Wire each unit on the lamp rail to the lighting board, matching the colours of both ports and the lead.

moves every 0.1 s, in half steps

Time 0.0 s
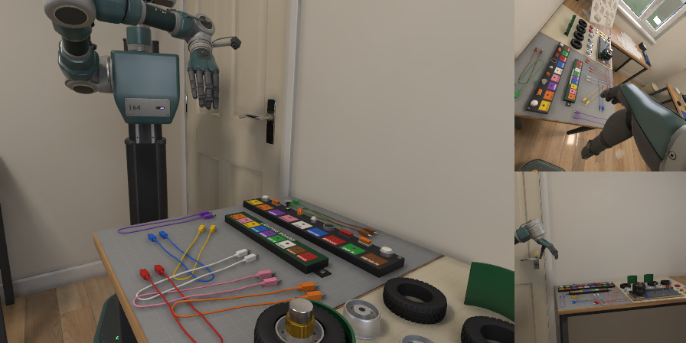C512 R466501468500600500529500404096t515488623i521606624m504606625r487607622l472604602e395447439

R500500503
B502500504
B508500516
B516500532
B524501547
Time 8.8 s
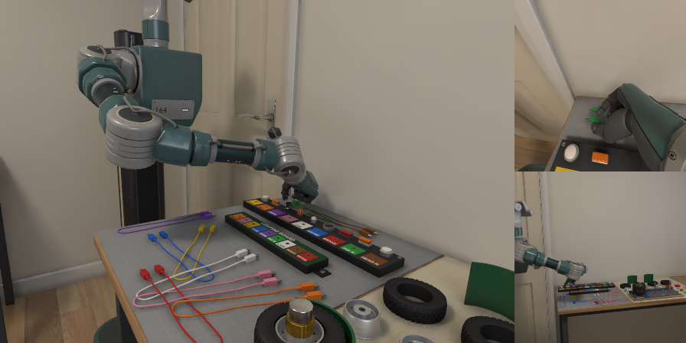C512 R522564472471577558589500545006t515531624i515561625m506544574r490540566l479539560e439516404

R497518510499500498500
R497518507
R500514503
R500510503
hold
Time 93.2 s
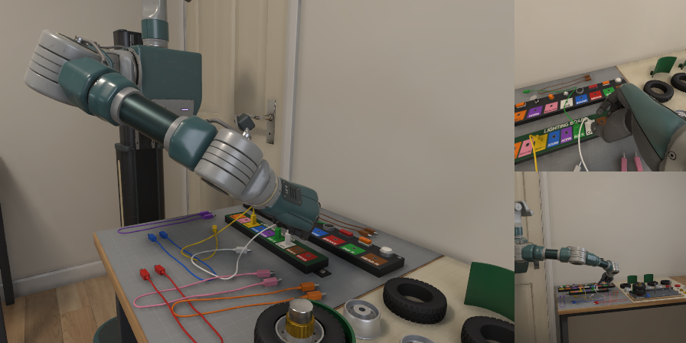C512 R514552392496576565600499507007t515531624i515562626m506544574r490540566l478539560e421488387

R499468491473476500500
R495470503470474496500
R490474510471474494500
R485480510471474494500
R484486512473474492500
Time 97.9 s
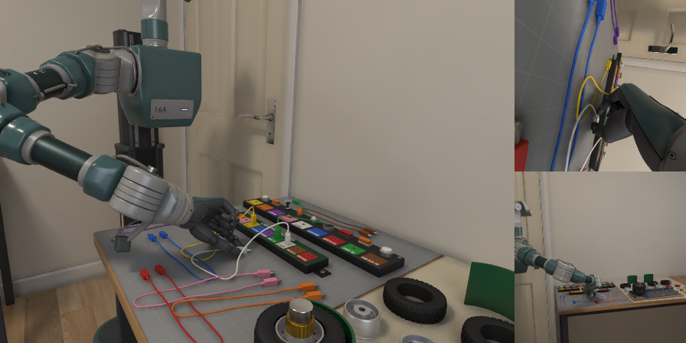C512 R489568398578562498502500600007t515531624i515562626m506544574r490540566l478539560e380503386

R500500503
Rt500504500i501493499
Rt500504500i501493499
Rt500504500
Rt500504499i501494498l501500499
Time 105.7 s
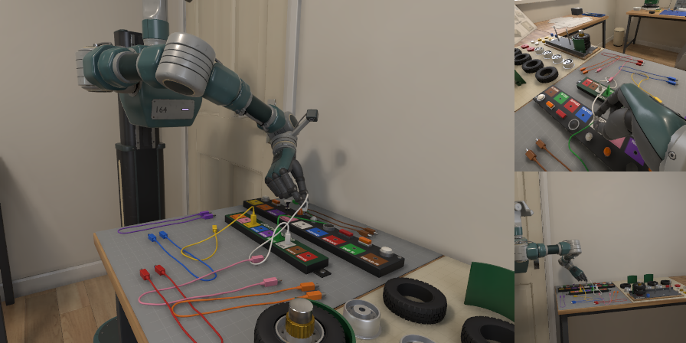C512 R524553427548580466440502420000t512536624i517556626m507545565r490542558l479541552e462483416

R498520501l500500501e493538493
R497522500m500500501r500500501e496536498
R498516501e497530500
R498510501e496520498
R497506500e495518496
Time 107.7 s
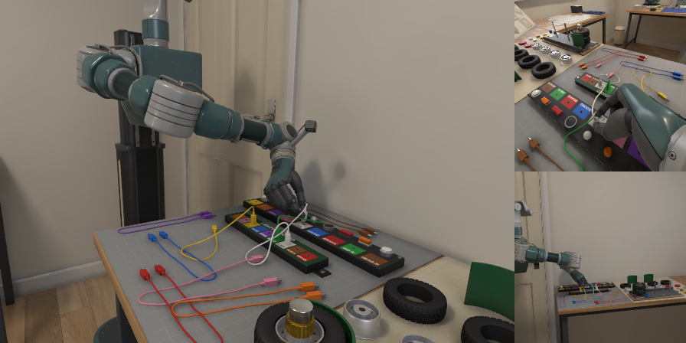C512 R524560427549580466440503420000t511534624i516553625m507544564r490543556l478542551e456503413

Ri502490496
Rt502519494i502487495
R497508500t504528489i504478490m500499501r500500501
R497510500t505534485i505472486e496514501
R497514500i506472485m499500500r499500500e494522502
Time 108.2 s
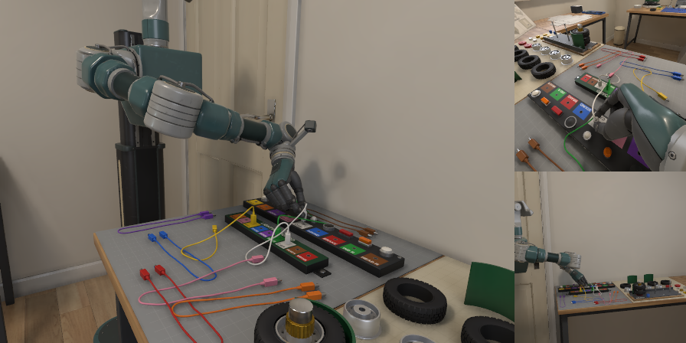C512 R524560427549580465440503420000t510535624i517553625m507545564r490543557l478542551e456504413

R497518500t506533484i505473485m500501499e492526503
R500518497t508532486r500500499
R499518498
R498514501500500500500
R499502506t510509496i501496498
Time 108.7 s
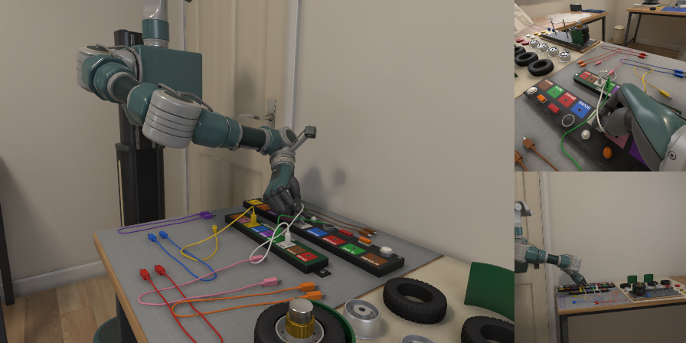C512 R524563426549580466439503420000t509556616i521531614m507546563r490543556l478542551e455508414

R498490504t508506498i500499500
R498486501t507499502i499505504r500501499l500500499
R499488498t506494504i498509506m500499499
Rt505485508i497516509m500497511r500497510l501497509
Ri498513507
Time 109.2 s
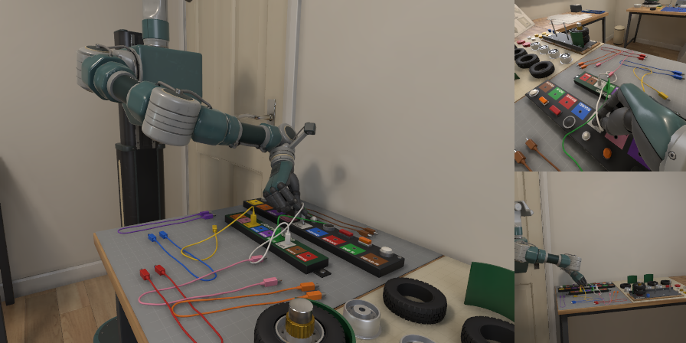C512 R524561426549580466440503420000t509551620i519537620m507544565r490542558l478540553e455507413

Rt506491505
Rt507496504
Rt507497503i499507503
Rt508498502
Rt508503499i500496498m500500499r500500499l500501499
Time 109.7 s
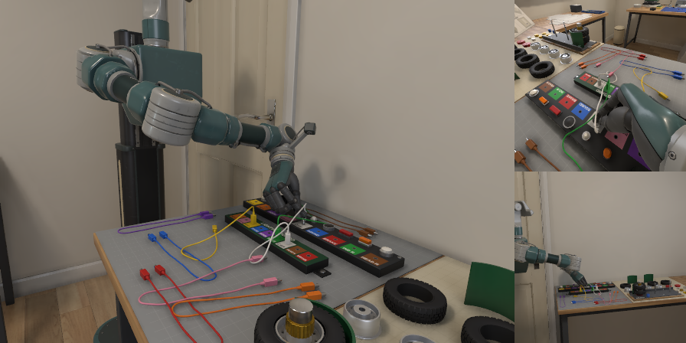C512 R524561426549580466439503420000t507549622i519542622m507544574r490540566l479539560e455507413

Rt510514493i503486492m500500497r500500497l501500498
Rt511524487i505478485m500500497l501500497
Ri504481487m500500497r500500497l501500497
Rt510520490i504484489m500500497r500500497
Rt510518491m500500498l500500498
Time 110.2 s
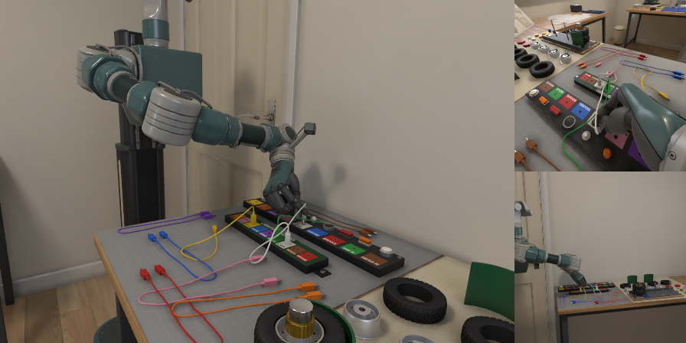C512 R524561426549580466440503420000t508554619i520534618m506545571r490540562l479539556e455507413

R498498501t509514493i502490493
R498494501t508499500i499505502m500499500r500500502l500500501
R498488501t507483504i496522506m500498503l500500504
R500482503t507479505i496526507
R501482502m500499503r500500502l500500502
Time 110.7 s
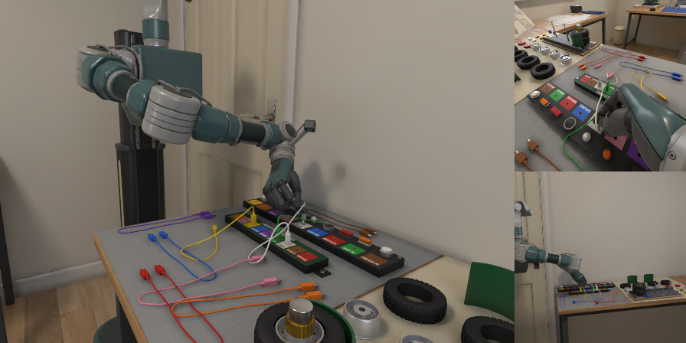C512 R524559426549580466440503420000t508549619i519539619m506544572r490540563l479539558e455506413

R502486503t507484505r500500502l500500501
R502492503r500500502
R505498504r500500502
hold
R502500503t500499500
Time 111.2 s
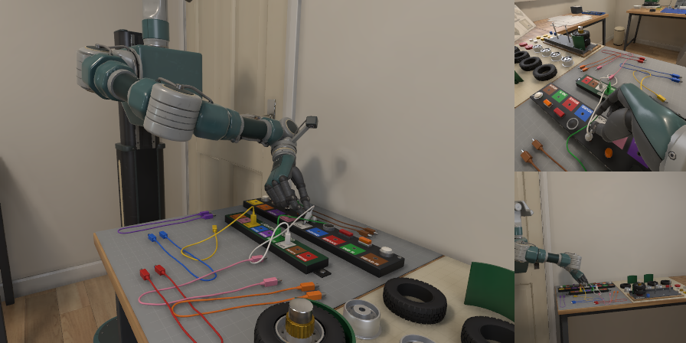C512 R525557426549580466440503420005t515533624i516561626m506544575r490540566l478539559e456505413

R500500503
hold
hold
hold
hold
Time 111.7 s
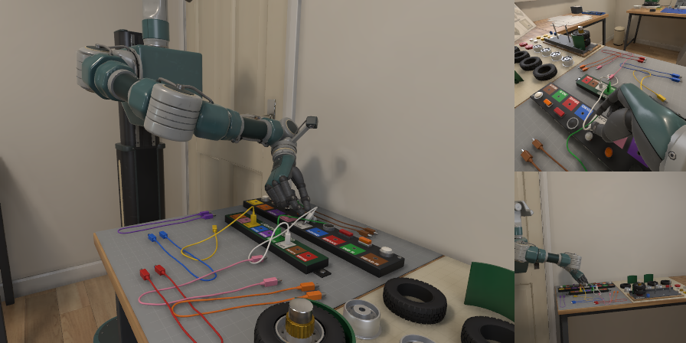C512 R525557427549580466440503420005t515532624i516561626m506544575r490540566l478539559e456505413

hold
R497500500
hold
hold
hold
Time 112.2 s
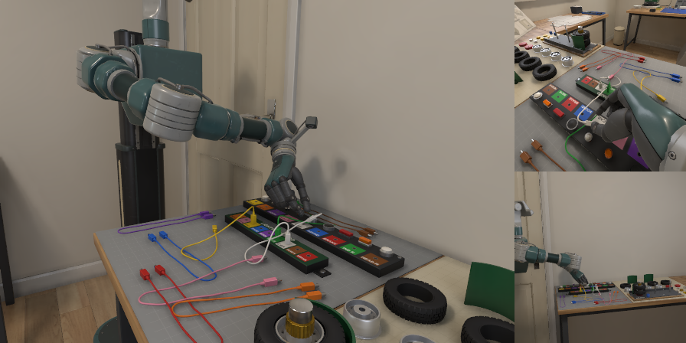C512 R524557426549580466439503420005t515532624i516561626m506544575r490540566l478539559e455505413

hold
hold
hold
hold
hold
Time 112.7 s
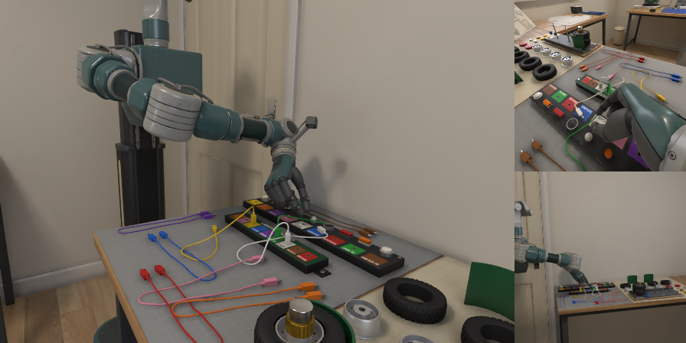C512 R524557426549580466439503420005t515532624i516561626m506544575r490540566l478539559e455505413

hold
R499498498 B500500501
R497500495500502500500 B500500504
R491500491500504500500 B500500507
R486500488500504500500 B500500510
R486498483500504500500 B500500512
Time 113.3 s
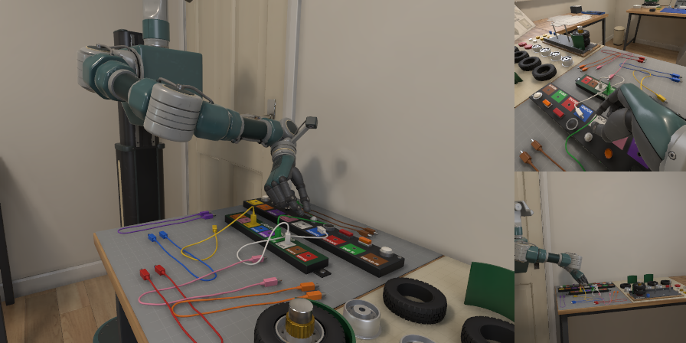C512 R524557426549580466439503420005t515532624i516561626m506544575r490540566l478539559e456505412

R482498478500506500500 B500500514
R481500477500508500500 B500500516
R479500473500508500500 B500500518
R476500473500508500500 B500500520
R474498470498508501500 B500500522
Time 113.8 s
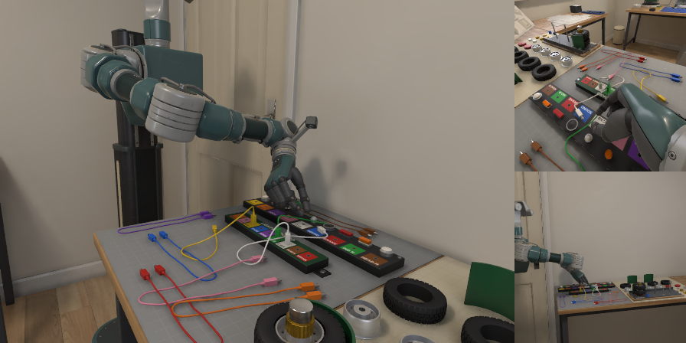C512 R524557426549580466439503421005t515532624i516561626m506544575r490540566l478539559e458505410

R473498468498510501500e482490478 B500500523
R473500468500510500500e481488477 B500500523
R473500468500510500500e481488477 B500500523
R473500468500510500500e481490477 B500500523
R474498467500510500500e481488477 B500500523
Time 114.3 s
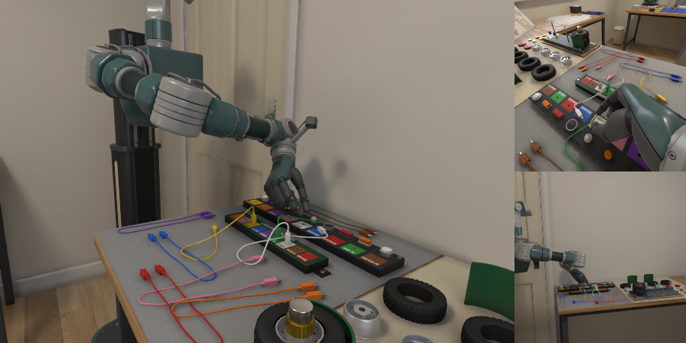C512 R524557426549580466439503421005t515532624i516561626m506544575r490540566l478539559e461502408

R475498468500508500500e479494478 B500500522
R475500471500508500500e481494479 B500500521
R476500473500508500500e485492482 B500500520
R479498473498508501500e486492483 B500500519
R481498479498508501500e487494485 B500500517
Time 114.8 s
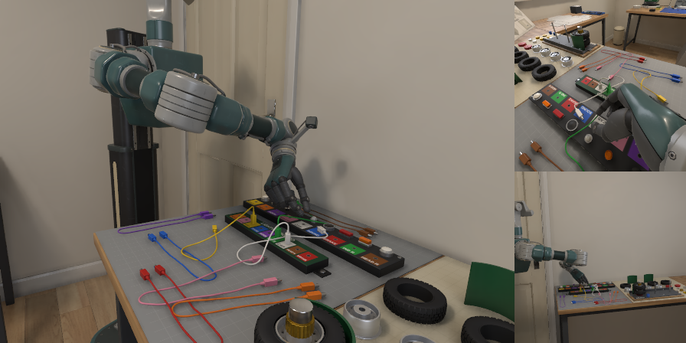C512 R524557426548580465439503421005t515532624i516561626m506544575r490540566l478539559e464500406

R483500483500506500500 B500500514
R487500485500504500500 B500500512
R488498486500504500500 B500500510
R491498491 B500500507
R495500496500502500500 B500500504
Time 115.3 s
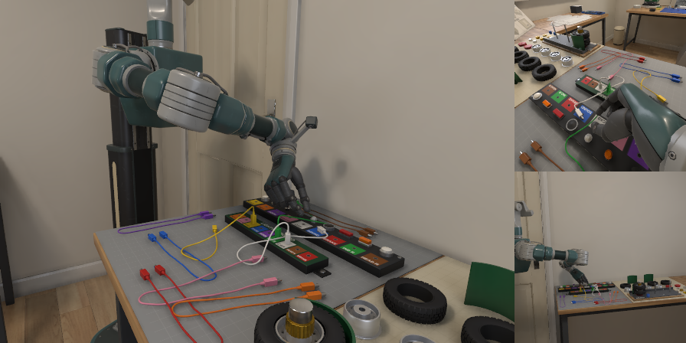C512 R524557426549580466439503421005t515532624i516561626m506544575r490540566l478539559e465499405

hold
hold
R498498504
R490490510i500501500e506482501
R480480517e511460502
R476474522501504504500e516450506
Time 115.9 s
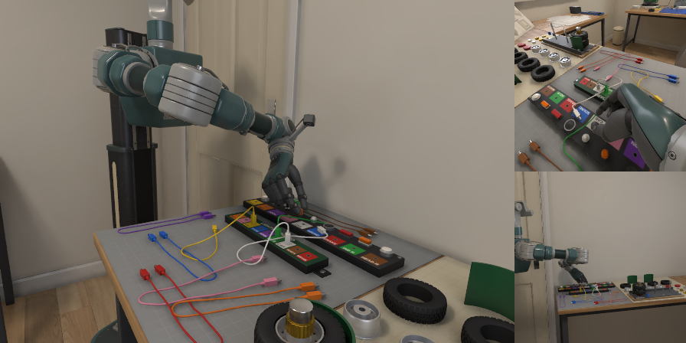C512 R522555427549580466439503421006t515532624i516562626m506544575r490540566l478539559e466495405

R476472522503508508500e516452508
R485470518509516513500e515454511
R494470509514524517500e516454513
R510472498517526520500e516452513
R524474486518526519500
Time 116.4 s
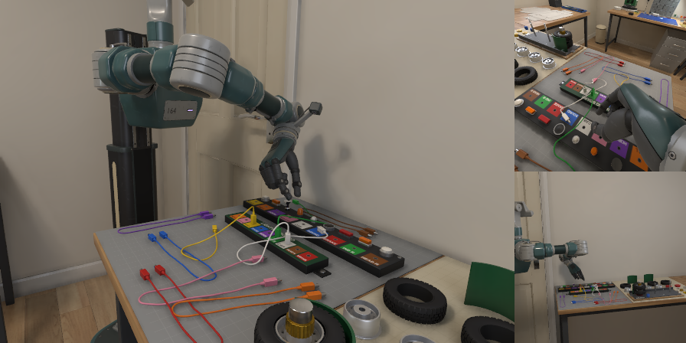C512 R519548430532589467427501432006t515532624i516562626m506544575r490540566l478539559e471483408

R536482475519528516500
R543500467519528516500
R546516465520528515500
R542528466519528513500
R533534474520526511500
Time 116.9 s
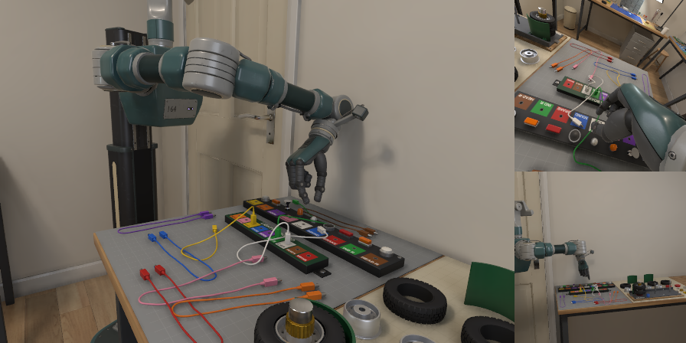C512 R529550421511597478411499454006t515532624i516562626m506544575r490540566l478539559e475485413

R523532481521526509500e532478546
R514526488517522507500
R507508493510516503500
R497508500507508503500
hold
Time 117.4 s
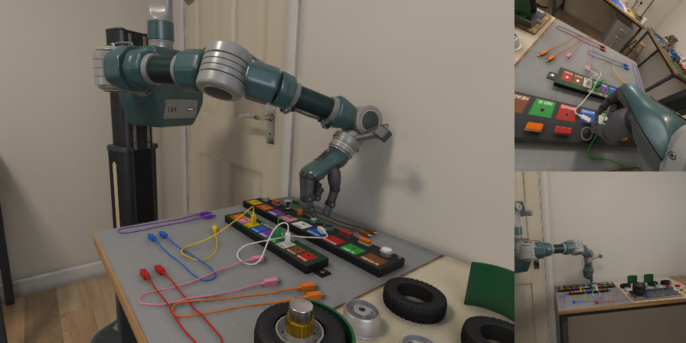C512 R533556419502600491405499469006t515532624i516562626m506544575r490540566l478539559e480484420

hold
hold
R500500503
hold
R500502497
R504508488
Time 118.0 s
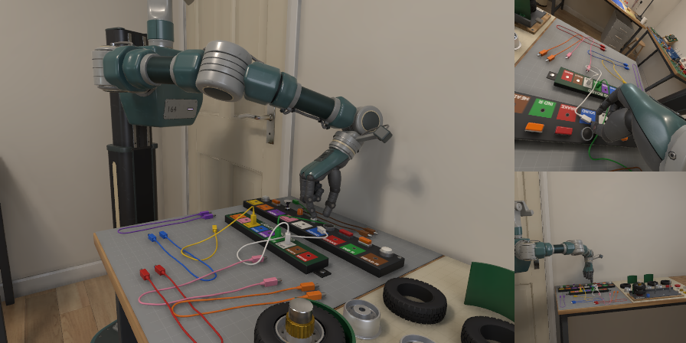C512 R533556418502600491405499470006t515532624i516562626m506544575r490540566l478539559e480485420

R506516481
R506520484
R503520490
R500518497
R499514498
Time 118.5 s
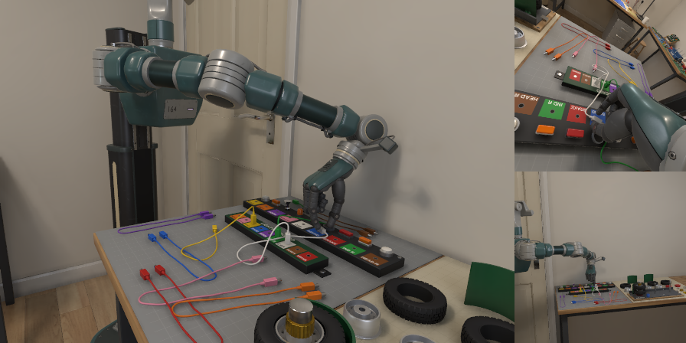C512 R534561414502600491405499470006t515532624i516562626m506544575r490540566l478539559e481488423

R498512501
R498508501
hold
hold
Rt500505500i500494500
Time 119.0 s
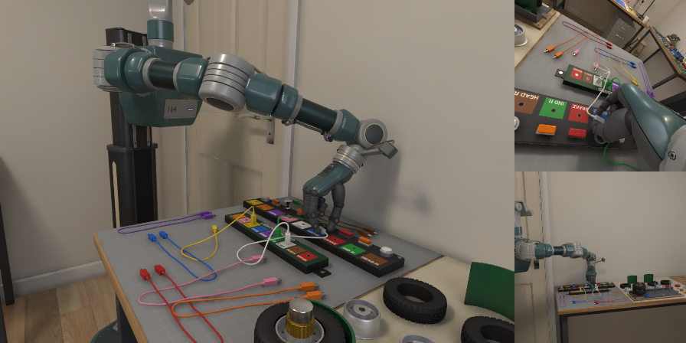C512 R534563414502600491405499470005t515532624i516562626m506544575r490540566l478539559e481490423

hold
Rt500505500i501493500
Ri501494499
Rt500504499i501493498m500500499r500500499
Rt501508497i502490496m500500497r500500497l501501498
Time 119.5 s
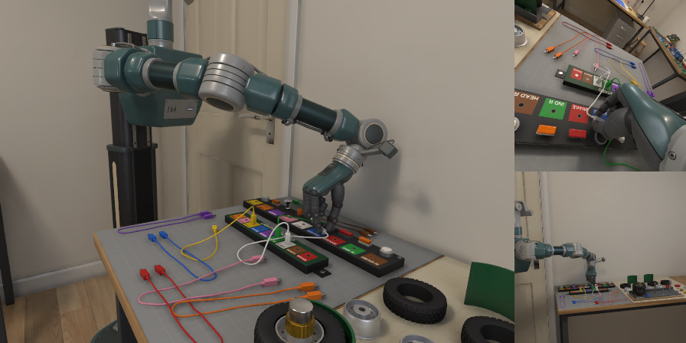C512 R534563414502600491405499470000t515536625i516557626m506544574r490540566l479539559e481490423

Rt501509497
Rt501510497i502490497m500500497r500500497l501500497
Ri501490497m500500497r500500497l500500498
Rm500500497r500500497l500500498
Rm500500497r500500497l500500498
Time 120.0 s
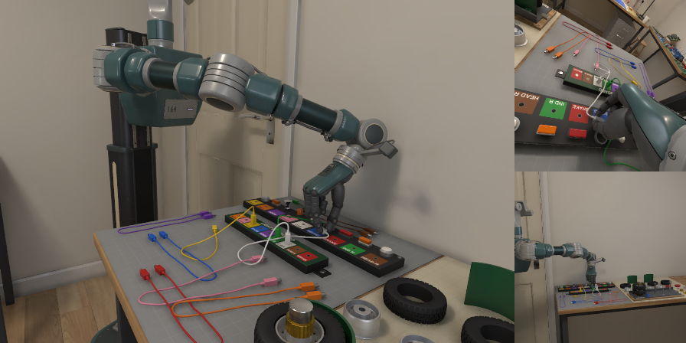C512 R534563414502600491405499470000t515536624i516556626m506544569r490540561l479540555e481490423

R498498504t501514495i502486495m500500497r500500497l500501498
R498494504t502517494i503483494m500500497l500501498
R496488505499508498500m500500497r500501498l500501498
R490484507499524498500i503483493m500500497l500501498
R484484509498534501500
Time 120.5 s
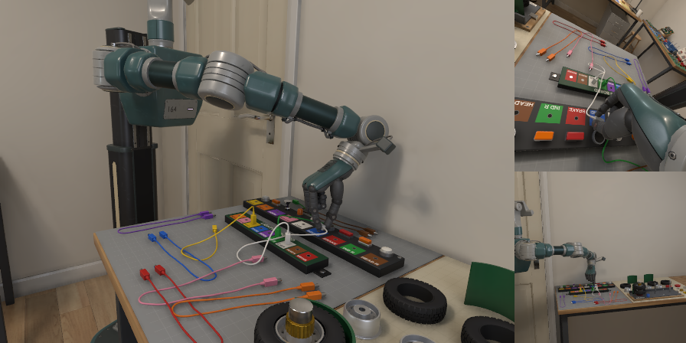C512 R533561415501599490402499480000t515536624i516556626m507544564r491541557l478541552e481489422

R484488509501536502500m500501498r499501499l500501499
R487490509500536500500
R486492508500536500500
R487494509500536500500r500502499
R487498509500538500500
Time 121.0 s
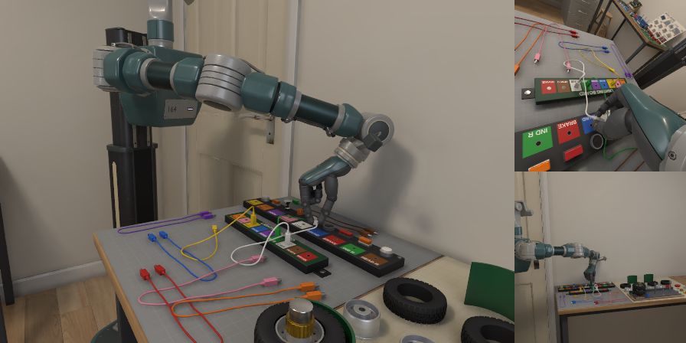C512 R530559416498599490401499514000t515536624i516556626m507545563r490542556l478542551e479490421

R489498508500538500500
R489500505500536500500
R491500504500536500500
R493500505500536500500
R495498503500536500500
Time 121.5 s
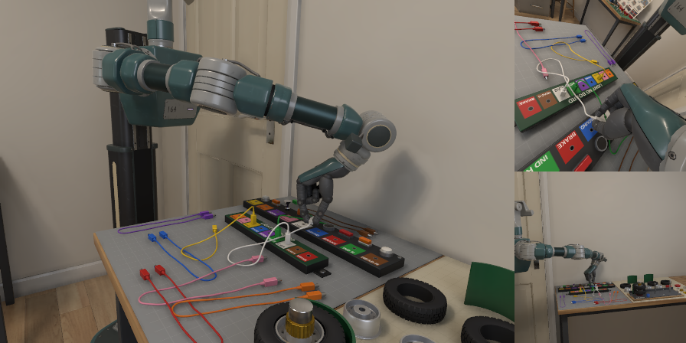C512 R528559417494599491412499547000t515536624i516556626m507545563r490543556l478542551e477492417

R495498503500536500500
R495498503502536499500
R496498501503536498500
R497498500507536495500
R499498498507536493500
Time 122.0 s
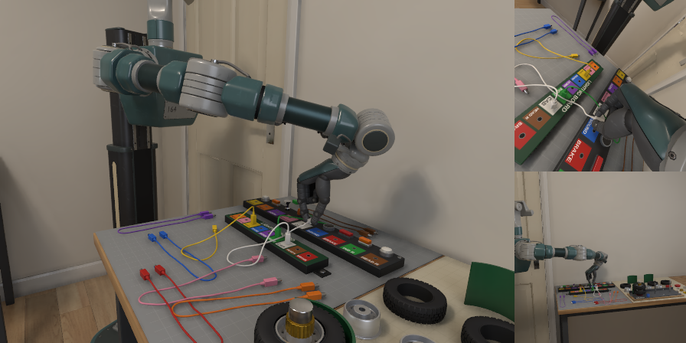C512 R527559417494600497432498574000t515536624i516556626m507545563r490543556l478542551e473493412

R500500500506536491500
R500500500504536492500
R502502499504536492500
R503504498506536491500
R502506496505536489500
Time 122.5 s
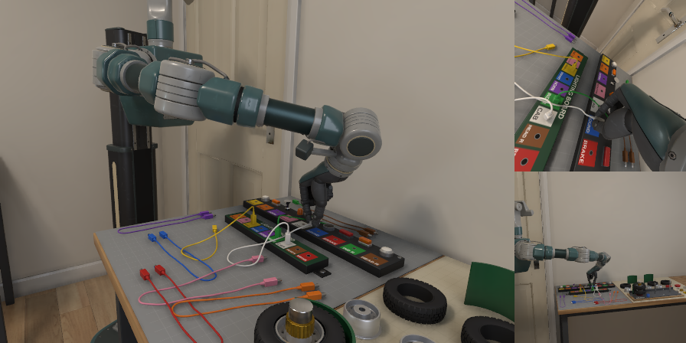C512 R529560416501600502460499592000t515536624i516556626m507545563r490543556l478542551e464494402

R502508499503536490500
R502510499503528493500
R500512500500514497500t504517494i503484494
R500510503
R500508503499500498500
